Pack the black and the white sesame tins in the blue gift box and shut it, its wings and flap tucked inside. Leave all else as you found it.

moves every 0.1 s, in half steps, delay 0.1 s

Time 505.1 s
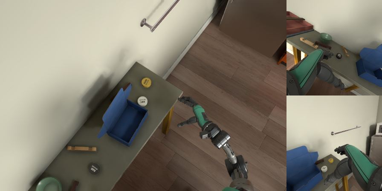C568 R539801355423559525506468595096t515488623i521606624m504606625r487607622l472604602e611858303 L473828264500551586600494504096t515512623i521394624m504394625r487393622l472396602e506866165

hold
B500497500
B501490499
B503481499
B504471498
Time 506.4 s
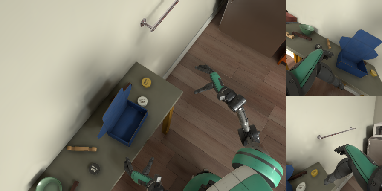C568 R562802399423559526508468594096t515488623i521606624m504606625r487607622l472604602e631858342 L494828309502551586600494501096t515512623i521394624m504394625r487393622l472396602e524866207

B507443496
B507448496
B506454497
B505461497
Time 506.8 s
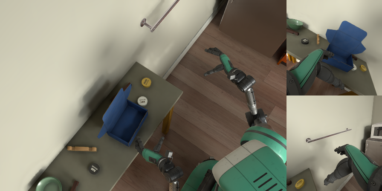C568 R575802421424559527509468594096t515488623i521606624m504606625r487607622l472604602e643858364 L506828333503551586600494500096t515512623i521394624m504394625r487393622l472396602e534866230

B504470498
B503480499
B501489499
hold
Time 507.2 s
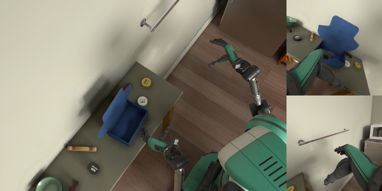C568 R581802433424559528509468594096t515488623i521606624m504606625r487607622l472604602e651858377 L512829344503551586600494500096t515512623i521394624m504394625r487393622l472396602e541866244

L499498494
hold
hold
hold
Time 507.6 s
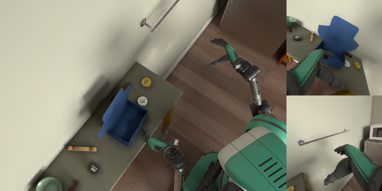C568 R581801432424559528510468594096t515488623i521606624m504606625r487607622l472604602e651858377 L512828343503550586600494500096t515512623i521394624m504394625r487393622l472396602e540866244

hold
hold
hold
hold
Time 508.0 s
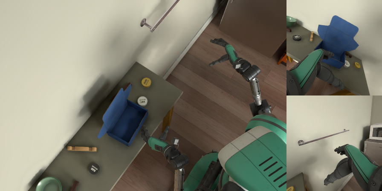C568 R581801432424559528510468594096t515488623i521606624m504606625r487607622l472604602e651858377 L512828344503551586600494500096t515512623i521394624m504394625r487393622l472396602e541866244

Ri501500500r500492501l500499501
Ri502500500m501500500r500462496l502480507
Rm502500500r502437471l505448499
Ri502500500m502500500r502445450l507437472
Rr502471450l505456452
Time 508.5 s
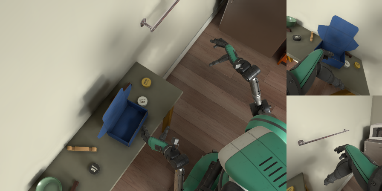C568 R581801432424559528510468594096t515488623i523605624m505606625r487569617l473582609e651858377 L512828344503551586600494500096t515512623i521394624m504394625r487393622l472396602e541866244

Rr501494474l502485459
Rl500500480
Rr501500498
Rl501500498
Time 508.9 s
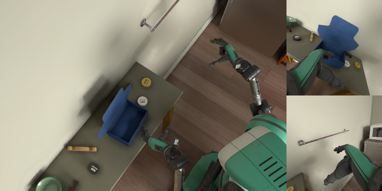C568 R581801432424559528510468594096t515488623i524605624m506606625r490540570l478539562e651858377 L512828344503551586600494500096t515512623i521394624m504394625r487393622l472396602e541866244

Rr500500498 Li501500500r500508501l500501501
Rr500500498 Li502500500m501500500r500538496l502520507
Lm502500500r502563471l505552499
Li502500500r502555450l507563472
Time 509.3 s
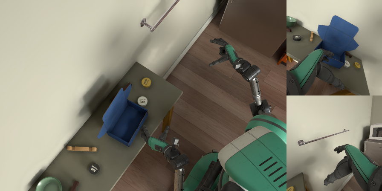C568 R581801432424559528510468594096t515488623i524605624m506606625r490540567l479539560e651858377 L512828344503551586600494500096t515512623i522395624m504394625r487417622l473407607e541866244

Lr502529450l505544452
Lr501506474l502515459
Ll500500480
Lr501500498
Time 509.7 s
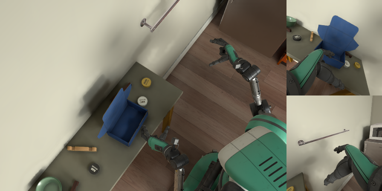C568 R581801432424559528510468594096t515488623i524605624m506606625r490540567l479539560e651858377 L512828344503551586600494500096t515512623i524395624m506394625r490460570l478461562e541866244

R498500499 Lr500499497l501500498
R491502499497498501500
R478504497497494501500 Lr500500498
R460506495494490501500
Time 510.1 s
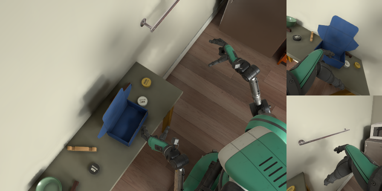C568 R579802432423559526508469595096t515488623i524605624m506606625r490540567l479539560e650857378 L512828344503551586600494500096t515512623i524395624m506394625r490459567l479461560e541866244

R442510490492486502500e471496512
R426514484490482501500e461496515
R411516479489478498500e457492517
R399516471488476497500
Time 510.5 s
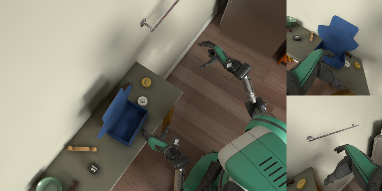C568 R565805429421560513497475597096t515488623i524605624m506606625r490540567l479539560e645857380 L512828344503551586600494500096t515512623i524395624m506394625r490460566l479461560e540866244

R390518460489474495500
R385522449490474493500e449480521
R380524441489474491500e447474522
R382528435492472487500e444470523
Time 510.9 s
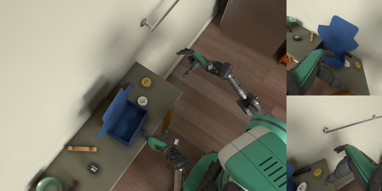C568 R541809419424564493478484596096t515488623i524605624m506606625r490540567l479539560e634853385 L512828344503551586600494500096t515512623i524395624m506394625r490460566l479461560e541866244

R388532430496474485500e445466521
R395536427498476482500e448464520
R404540431499480480500e451458520
R417546437502484479500e456456516
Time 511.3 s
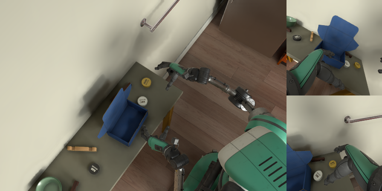C568 R517817403435573478459491591096t515488623i524605624m506606625r490540567l479539560e622845390 L512828344503551586600494500096t515512623i524395624m506394625r490460566l479461560e540866244

R430548446506486477500e459456514
R442548457507490478500e464456514
R453548469509494479500e468458512
R463546480511496481500e473462511
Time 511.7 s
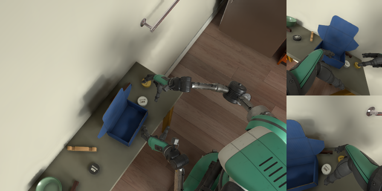C568 R503828392451584476450495586096t515488623i524605624m506606625r490540567l479539560e613836393 L512828344503551586600494500096t515512623i524395624m506394625r490460566l479461560e541866244

R473540489511498483500e477464509
R482534498510500485500e484470506
R486526503508500488500e488472504
R491520503506500492500e491480503
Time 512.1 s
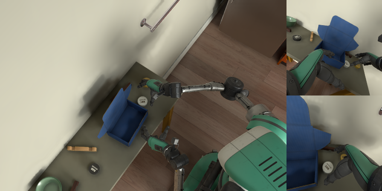C568 R498837391462591482448495585096t515488623i524605624m506606625r490540567l479539560e608828395 L512828344503551586600494500096t515512623i524395624m506394625r490460566l479461560e540866244

R495514504504502493500e493488503
R498508503e496494502
hold
hold
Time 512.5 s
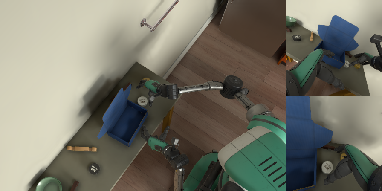C568 R497840392466593485449495586096t515488623i524605624m506606625r490540567l479539560e606825395 L512828344503551586600494500096t515512623i524395624m506394625r490460566l479461560e540866244

hold
hold
L481502485496498499500t500499500m500501500
L462504467493496500500t500498501i500502501m500502500
L441506451487496501500t500496501i500504501r500500499
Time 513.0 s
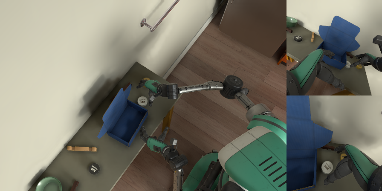C568 R497840392465593484449495586096t515488623i524605624m506606625r490540567l479539560e606825395 L508829340502553585600494501096t515511623i524395624m506395625r490460566l479461560e539866242

L429508440484494502500i500503501m500503500
L421510438483492501500e473480461
L419512441481492499500t500498500i500502500m500502500e470476463
L415512443478492500500t500496501
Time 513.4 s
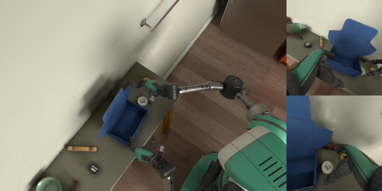C568 R497840392465593484449495586096t515488623i524605624m506606625r490540567l479539560e606825395 L493832329498562578600495506096t515508624i524398625m506397625r490460566l479461560e536863236

L414512445477490502500t500490502i500504501m500504501r500500499l500500498
L415512448477490502500t500498500i500501500m500501500r500500501l500499500
L414514449477490502500t500492501i500503501m500504500r500500499l500500499
L414514449477490502500t500503499i500500499m500501499r500500501l500500501
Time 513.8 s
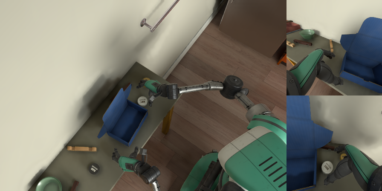C568 R497840392465593484449495586096t515488623i524605624m506606625r490540567l479539560e606825395 L474835317494574567599497513086t515502625i524402626m506400626r490460566l479461559e529858231

L414514449476488500500t500499500i500501500m500502500
L412514451476488500500t500488501i500506501m500507501r500500499l500500499
L413516454477490502500t500498499i500502499m500505500r499500500l500500501
L413516454477490502500i500502499r499500500e471464493
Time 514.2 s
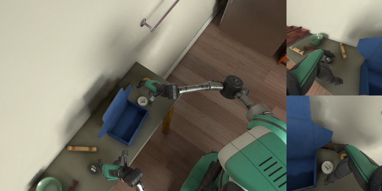C568 R497840392465593485449495586096t515488623i524605624m506606625r490540567l479539560e606825395 L455839305489585551598500521076t515496626i524405626m506405626r490460565l479461559e522851229

L417514454477490502500i500500499m501501500r500500501l500500501
L434510463480492501500t500497500i500502500m500504500r500500499l501500499
L453510473487494501500t500501500i500502500m500501500r501500500l501500500
L475504488493496503500
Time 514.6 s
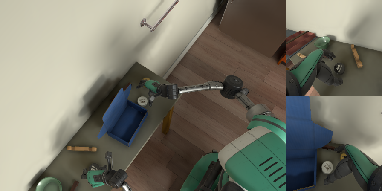C568 R497840392465593485449495586096t515488623i524605624m506606625r490540567l479539560e606824395 L438843296486592537596504526075t515497624i524407625m506408626r490460566l479461559e517844228

L493500496
L500500500t500501500
hold
R500500500t500503501i500497501m500497500
R498510499i500495501m500498500r500500499
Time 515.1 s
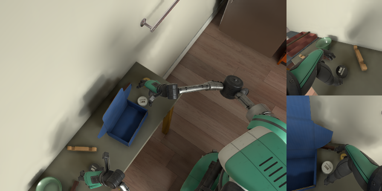C568 R497840392465593484449495586096t515488623i524605624m506606625r490540567l479539560e606824395 L436843295485592535596505528077t515499624i524408625m506408625r491460566l479461560e516843229

R497518498t500510503i500492502m500495501r500500497l500500498
R497522498t500504501i500496500m500496500r500500499l500501500
R497524498t500505500i500496500m500495500l500500501 L502502501i500501500
R495524497i500497499l500500501 L499516504t500495500i500503500m500502500r499500499l500500499
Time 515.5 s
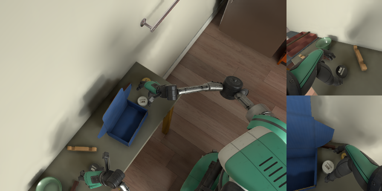C568 R496843392465593484449495586090t515495625i524598626m506602626r490540565l479539559e606826395 L436843295485592535596505528077t515499624i524408625m506408625r491460566l479461560e516843229

R494524498t500503500i500496500m500496500 L497530508t500498500r499500500l499500500
R494524498t500504500i500496500m500495500 L493540510t500495500i500503500m500503500l500500499
R497526498t500505500i500495500m500493500 L493542510t500489500i500506500m500506499r500499498l500500498
R497528498i500495500m500495500 L496538507t500498500i500502500m500501500r500499500l501500500
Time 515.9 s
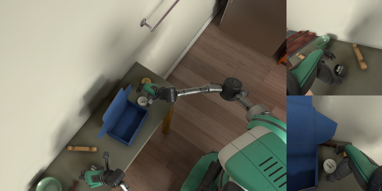C568 R495848391466593484449495586083t515498625i524594625m506597625r490540566l479539560e606828394 L435849297485592535596505527071t515496624i524411625m506410625r490460566l478461559e517845229

R496530499t500505500i500494500m500494500 L498528506t500493500i500505500m500504500r500500499l500500499
R497528498t500509500i500490500m500490500 L499522504t500499500i500502500r500500502l500500501
R497524498t500511500i500488500m500488500 L499518502t500493500i500508500m500508500l500500501
R498514499t500511500i500488500m500488500 L500510500t500491500i500510500m500512500r500500501
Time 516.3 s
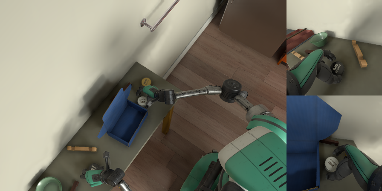C568 R494855391466593484449495586068t515504625i524586625m506589625r490540566l479539560e606831392 L434856298485592535596505527059t515489625i524416625m506414625r490460565l478461558e519847229

Rt500510500i500495500m500490500 Lt500495500i500503500m500502500
Rt500508500i500496500m500495500 L500500500t501487498i499505499m500504499r500500497l501500498
Rt500501500m500499500 Lt502479496i499509499m500506498
Rt501509499i499492499m500496499r500501498l500500498 Li499511499m500508498r500500497l501499497
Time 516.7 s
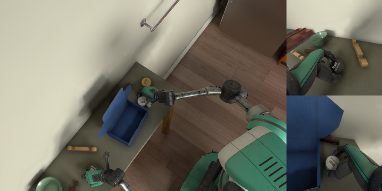C568 R494857391465593485449495586049t515514625i524578626m506578626r490540566l479539560e606831392 L434857298485592535596505527049t515483624i524420625m506420625r490460565l479461559e519848229

Rt501518497i499488498m500491497r500500497 Lt501478495i499515498m500511497r500500497l501500497
R500494500t501523496i499488498m500490497l501500497 L502494501i499516498m500511498r500500497
R500474500t501524495i499485497m500488497r500500497 L506478506r500500497l500500498
R500450500r500500497l501501497 L509456511r500500497l500500498
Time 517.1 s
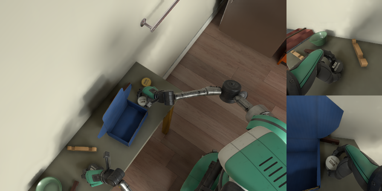C568 R494855391466593485449495586047t515515625i524576625m506576625r490540563l479539557e606831392 L435856299485592535596505527047t514483624i524421625m506422625r490460561l479461555e519848230

R503428499501500503500e493470510 L522438514503502499500
R505414496498500506500t502524495r500500497l500500498e494468513 L537430513506504502500t503477495i498514498r500499497l500499498
R511406495495502511500l500500498e501474513 L553432507505508503500e494492487
R509408487493504517500r500501497l500500498e503482509 L564438502502510501500
